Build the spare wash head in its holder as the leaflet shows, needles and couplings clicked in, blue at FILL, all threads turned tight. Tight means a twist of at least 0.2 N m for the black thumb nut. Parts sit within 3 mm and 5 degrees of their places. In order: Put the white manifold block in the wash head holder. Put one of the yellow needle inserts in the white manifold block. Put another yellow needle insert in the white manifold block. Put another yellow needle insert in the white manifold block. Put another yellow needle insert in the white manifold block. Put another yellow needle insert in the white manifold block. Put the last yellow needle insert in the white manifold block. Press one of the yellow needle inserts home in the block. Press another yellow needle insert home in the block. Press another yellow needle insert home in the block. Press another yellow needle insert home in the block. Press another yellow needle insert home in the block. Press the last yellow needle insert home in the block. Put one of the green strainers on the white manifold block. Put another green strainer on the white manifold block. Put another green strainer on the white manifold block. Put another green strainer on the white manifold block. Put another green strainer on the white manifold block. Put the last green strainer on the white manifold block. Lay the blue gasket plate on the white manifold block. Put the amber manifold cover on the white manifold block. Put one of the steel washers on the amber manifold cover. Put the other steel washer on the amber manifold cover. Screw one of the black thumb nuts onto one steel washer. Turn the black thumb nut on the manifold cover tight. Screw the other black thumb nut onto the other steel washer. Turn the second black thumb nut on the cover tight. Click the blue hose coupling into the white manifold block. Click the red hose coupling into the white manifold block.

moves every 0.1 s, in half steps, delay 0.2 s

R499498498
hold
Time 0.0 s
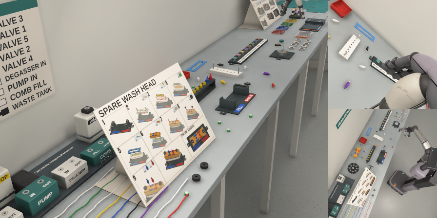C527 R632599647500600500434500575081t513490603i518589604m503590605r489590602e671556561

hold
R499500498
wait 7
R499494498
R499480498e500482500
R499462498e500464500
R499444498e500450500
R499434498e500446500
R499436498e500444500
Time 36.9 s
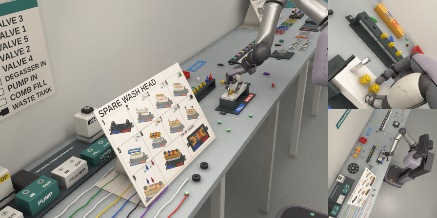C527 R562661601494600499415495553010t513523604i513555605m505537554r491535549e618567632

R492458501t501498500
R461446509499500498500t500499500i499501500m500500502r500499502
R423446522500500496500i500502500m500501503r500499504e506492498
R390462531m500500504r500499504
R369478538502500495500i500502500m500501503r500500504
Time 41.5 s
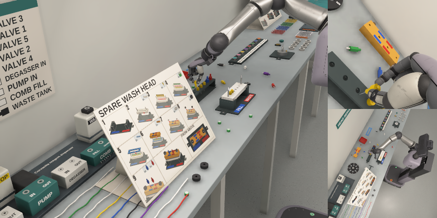C527 R528652612500600500415499553002t513530604i513551604m505538552r491536547e610574628

R628484475503500503500
R630494474503500503500
R626502475
R611508477501500502500
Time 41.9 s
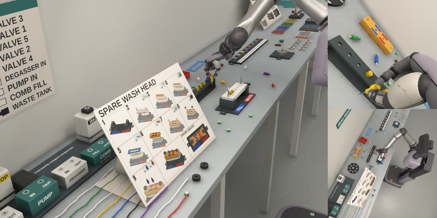C527 R548648608497600502415496552002t513530604i513551604m505538552r491536547e620563631

R588512482501500502500e529484512
R559512487e516494509
Re507500506
Rt500510496
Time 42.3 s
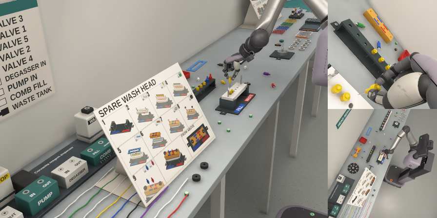C527 R563650605495600503415495552002t513530604i513551604m505538552r491536547e626559633

R504500499
hold
hold
R501502497503500503500
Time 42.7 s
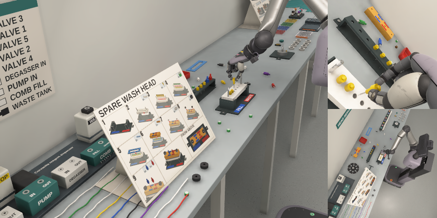C527 R565650604496600503415495552002t512531603i513551604m505538552r491536547e626559633

R502504495504500505500
R504508494505500507500
R504510494505500507500
R502516495
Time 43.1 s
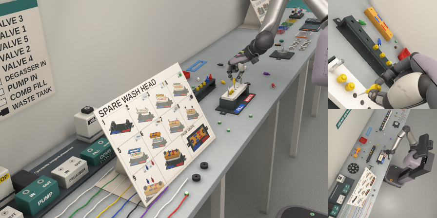C527 R565651604494600505415492552002t512531603i513551604m505538552r491536547e626559633

R501524497
R499530498
R499530498
R499528498
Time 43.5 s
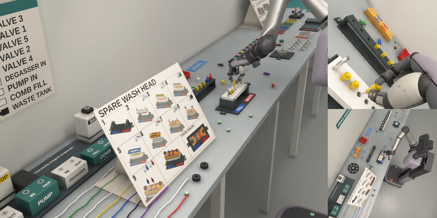C527 R565654604492599506415490552002t512531603i513551604m505538552r491536547e623561632

R501522497
R500520500
R502518499
R500518500
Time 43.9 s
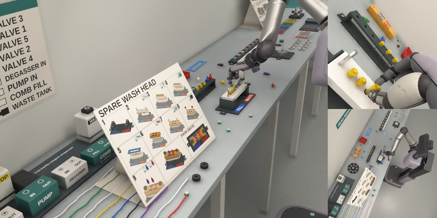C527 R565659604492599506415490552002t512531603i513551604m505538552r491536547e620564632

R501516497t501507498i501493498
Rt500502499i500498499
Rt500499500i500501500
Rt500498500i500502500
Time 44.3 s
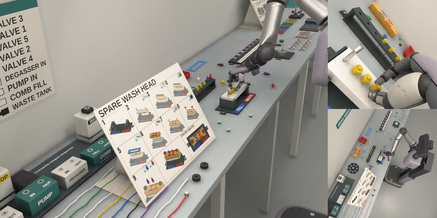C527 R565661604492599506415490552002t512531603i513552604m505538552r491536547e619565632

Rt500497500i500503500
Rt500497500
Rt500497500
Ri500499500
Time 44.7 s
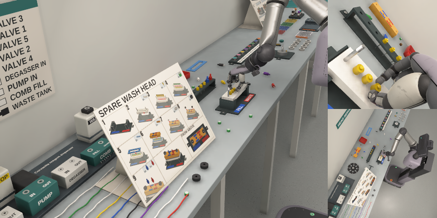C527 R565661604492599506415490552005t512529603i513555604m505538552r491536547e618565632

Rt500497501
hold
Rt500497501i500499500
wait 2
R497480499
R490460502t500497501
R460446514499500498500t500496500i500501500m500500502r500499502
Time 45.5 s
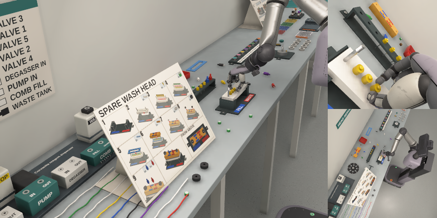C527 R565661604492599506415490552007t512527603i513554604m505538552r491536547e619565632

R426446530496500495500i500502500m500498504r500498505
R392460543495500493500t501497501i500503501m500499507r500498506e496508506
R372478551494500491500m500499503r500499505e476530505
R363500555494500491500m500500502r500500504
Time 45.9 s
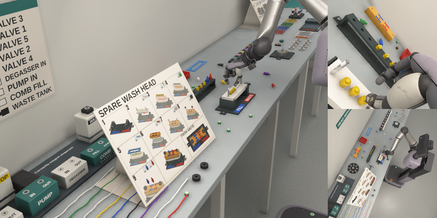C527 R558654607493600505415492552011t512523604i513555605m505537555r491535550e622562632

R366518554495500493500m500500502
R387540545496500495500
R415558534496500495500
R450562520m500500502
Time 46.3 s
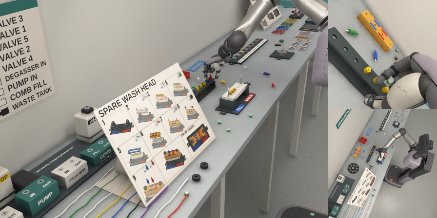C527 R537654616498600502415498553013t513521605i513557605m505537559r491534555e614572632

R476556510
R493538503m500500502
hold
hold
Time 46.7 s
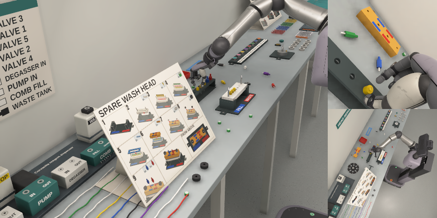C527 R528662619501600500415501553013t513521605i513557605m506536561r491534555e609579631

Rt500505500i500495500
Rt500506500
R501498497t500506500i500494500
Rt500503499i500498499
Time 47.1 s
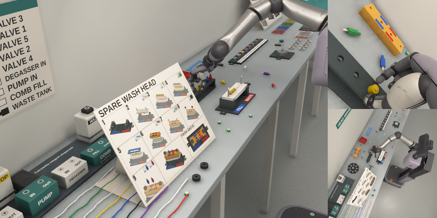C527 R528665619500600500415500553010t513523605i513555606m506536562r491534555e608581631

Rt500505498i501494498
Rt500506498i501492498m500500498r500500498
Rt500508498i501492498m500500497
Rt501508498i501492498r500500498
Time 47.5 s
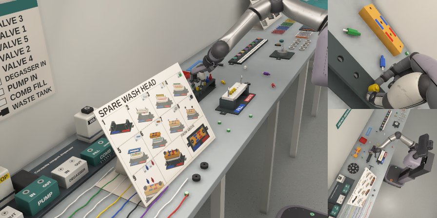C527 R528665619500600500415500553003t513528604i513551605m506537562r491534555e608581630

Rt501509497i501492497m500500497r500500498
Rt501510497i501491497r500500498
Rt501506498i501495498m500500497r500500498
Rt500504499i500496499r500500498
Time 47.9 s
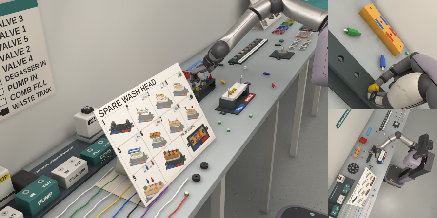C527 R528665619500600500415500553002t513529604i513550605m506537558r491534552e608581630

Rm500500498r500500498
Rr500501498
Ri501495499
R501492497
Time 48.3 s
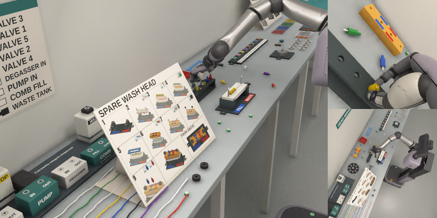C527 R528665619500600500415500553003t513529604i513550605m506537556r491534550e608581630

R501478497
R501460497
R502446499
R513436495
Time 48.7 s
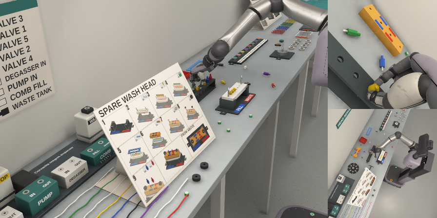C527 R528663619500600500415500553003t513528604i513550605m506537555r491535549e609579631

R532432489501500502500
R562436482
R591452474503500503500
R613468470
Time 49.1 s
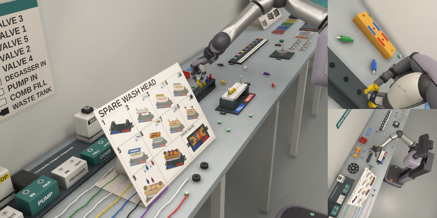C527 R531653619500600500415499553003t513528604i513550605m506537555r491535549e614572632

R625484467503500503500t501506498i500494498
R626494465t502507498i501493497m500501499r500500499
R624500465501500504500t501509498i501492497m500501498
R608506470t501510497i501491497r500501499
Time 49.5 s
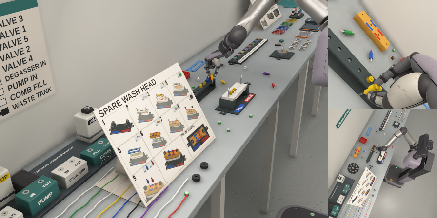C527 R548648614498600502415497553002t513528604i513550605m506537555r491535549e624562634

R585512477t501511497i502490497r500501499
R556512484502500499500t501512496i502489496m500500499
R530508490t501508498i501493498r500500499
Rt500504499i500496499
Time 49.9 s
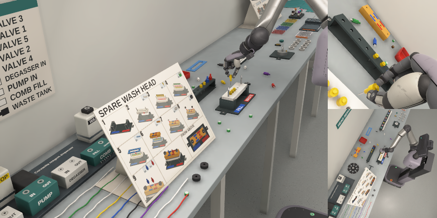C527 R565649609496600503415495553002t513529604i513550605m506538553r491536548e630558635

Rm500500501r500499501
Rm500500502
hold
R499500498
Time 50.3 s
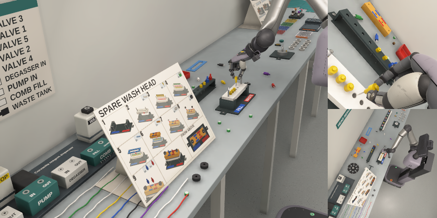C527 R567650609496600503415495553003t513529604i513550605m506538553r491536548e630557634

R500502500499500503500
R500506500497500503500
R503508501496500506500
R502508499494500507500
R502516499
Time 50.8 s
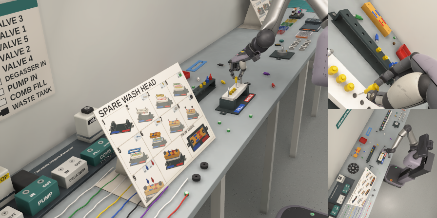C527 R567651609495600503415495553003t513529604i513550605m506538555r491535548e630558635

R502524499
R500530500
R499530498e480524508
R499526498
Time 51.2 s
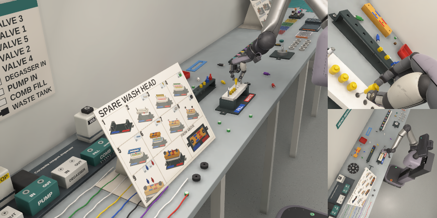C527 R568654609493600500415494553003t513529604i513550605m506538555r491535548e629560637

R499524498
R499520498
R499518498
R501516497
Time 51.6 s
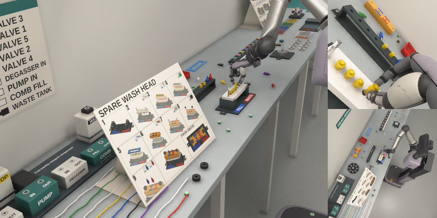C527 R568658609493600500415494553003t513529604i513550605m506538555r491535548e626564638

R502516499t501503499i501496499r500500501
Rt500501500i500499500
R500506500t500499500i500501500r500500499
Rt500498500i500502500r500500499
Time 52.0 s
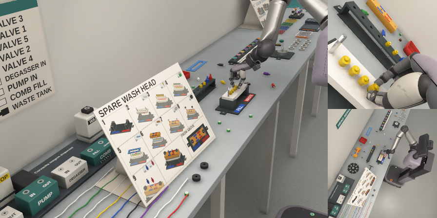C527 R568661609493600500415494553003t513528604i513550605m506538555r491535549e624565638

Rt500497500i500503500
Rt500495500i500505500
Rt499493500i499505500m500499503r500499503
Rt499492500m500499504r500499505
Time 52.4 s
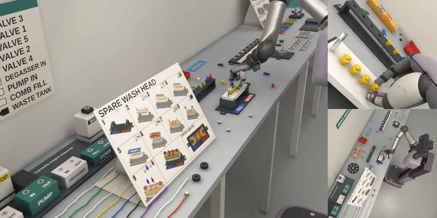C527 R568661609492600500415493553006t513527604i513553605m506538555r491535548e624566638

Rt499492501m499501503
Rt499493501m499501503r500500504
Rm500500502r500500503
Rm500500502
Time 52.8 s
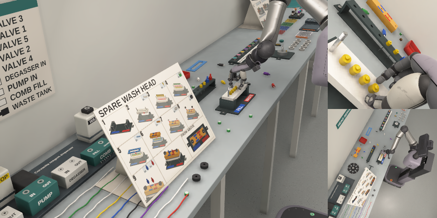C527 R567661609492600500415493553013t513522604i512557605m505537558r491534553e624566638

Rm500500502
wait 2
R499480498m500500501
R494460500
R463446515501500497500t500499500m500499501
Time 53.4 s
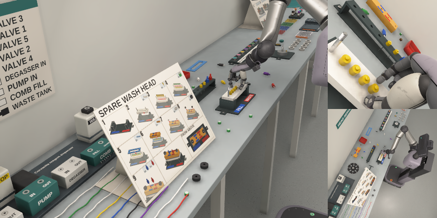C527 R568661609493600500415494553015t512520604i512558605m505537561r491534555e624565638

R428446531500500496500t500503500
R396460546500500494500e490500491
R378478555500500494500e469522493
R369500561500500494500
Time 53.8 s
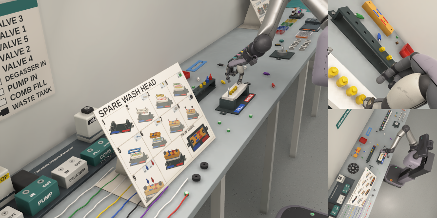C527 R561654612494600500415495553016t512519605i512558605m505536562r491534555e626562636

R371520560500498494500
R393540549500498496500
R420556536501500497500
R452562521501500497500
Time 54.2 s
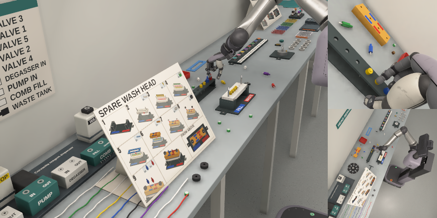C527 R540654622499600500415499553014t512521605i512558605m505536562r491534555e618570635

R478556509
R493538503
hold
R502506499501500502500
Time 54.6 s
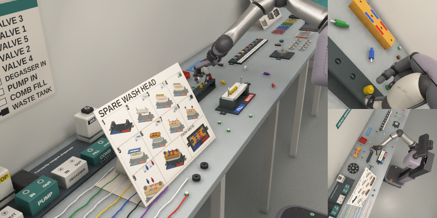C527 R532663626501600500415501553014t512521605i512558605m505536562r491534555e612578634

Rt500505500i500495500
Ri500494500
Rt500505500
R501498497t500501500i500498500
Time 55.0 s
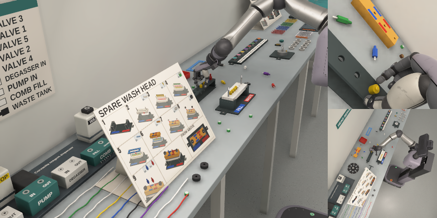C527 R532665626500600500415500553011t512523605i512556606m505536562r491534555e612578634

Rt501505499i501493498
Rt501507498i502491497m500500498r500500498
Rt501506498m500500497
Rt500505498i501493498r500500498
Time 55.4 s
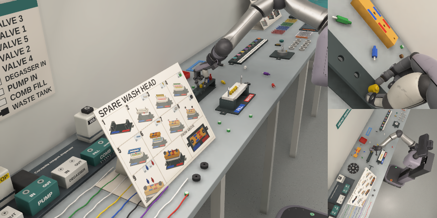C527 R532665626500600500415500553006t513527604i513554606m505536562r491534555e612578634

Rt501507498i501493498m500500497r500500498
Rt500505499i500495499r500500498
Rt500503499i500497499m500500497r500500498
Rr500500498
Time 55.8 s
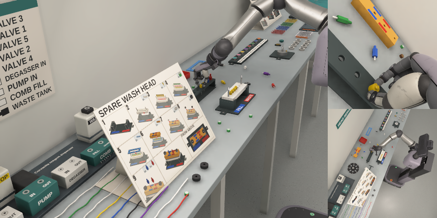C527 R532665626500600500415500553002t513528604i514550605m505536559r491534552e611578634

Rt501504499r500501498
R499490498m500501499
R501472497
R501450497
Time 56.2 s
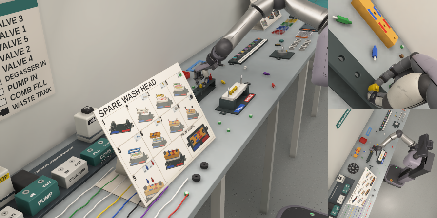C527 R532665626500600500415500553003t513528604i513550605m505536556r491535550e612578634

R502432499
R522426491
R558430479501500502500
R595444464503500503500
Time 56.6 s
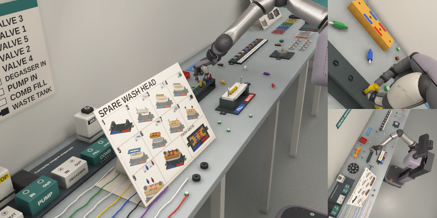C527 R532659626500600500415500553003t513528604i513550605m505537556r491535549e614575634

R624462455504500505500
R638480451t500505499i501495499
R641494450501500504500t500506498i501493498m500500499r500500499
R627504456501500504500t500508498i501492498m500500498r500501498e555468513
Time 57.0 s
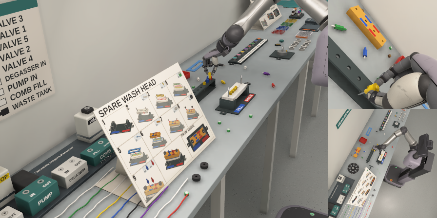C527 R544649622498600501415498553003t513528604i513550605m505537556r491535549e623564635

R604512463t501509497i501491497e537482511
R569512474t501510497i502490497m500500498e520494507
R539508484t501509497i501492497r500500499
R516504491t501505499i501495499
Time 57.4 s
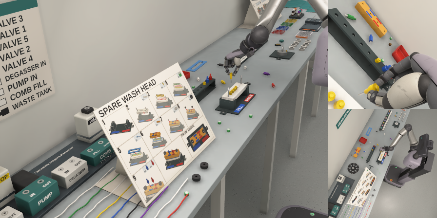C527 R567649614495600503415495553002t513529604i513550605m506537554r491536548e633557637

Rt500503499i500497499m500500501r500500501
hold
Rm500500502r500499502
Rt501505499i501495499
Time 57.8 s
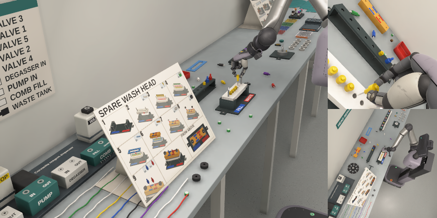C527 R570650613496600503415495553003t513528604i513550605m506537554r491536548e634557637

R500502500499500503500
R500506500
R501508502496500506500
R503508501
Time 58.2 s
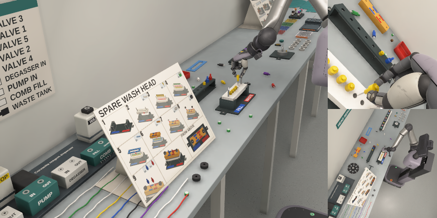C527 R570650613495600502415495553003t513528604i513550605m506537555r491535549e634557637

R503516501497500503500
R502524499
R499530498
R499530498
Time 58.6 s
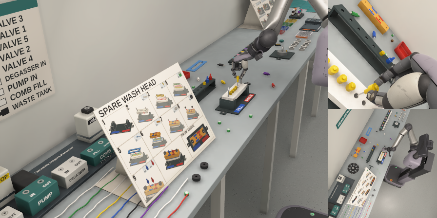C527 R570652613493600500415494553003t513528604i513550605m506537555r491535549e633559639

R499528498
R499522498
R501520497
R499518498
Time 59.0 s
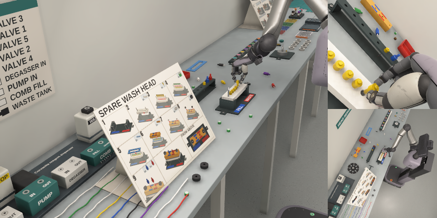C527 R570657613493600500415494553003t513528604i513550605m506537555r491535549e630562640

R501518497
R500516500t500504499i500496499
R500510500t500501500i500499500
Rt500499500i500501500
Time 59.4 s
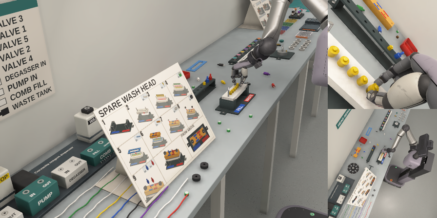C527 R570660613493600500415494553003t513528604i513550605m506537555r491535549e628564640

Rt500498500i500502500
Rt500496500i500504500
Rt500495500i500505500
Rt500493500i500505500m500499503r500499503
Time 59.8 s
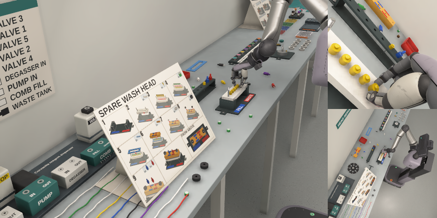C527 R570661613493600500415494553004t513527604i513551606m506538555r491535549e627565640

Rt499492501m500499504r500499504
Rt499492501i499502500m500501503r500499505
Rt499493501m500500502
R501502497m500500502r500500502
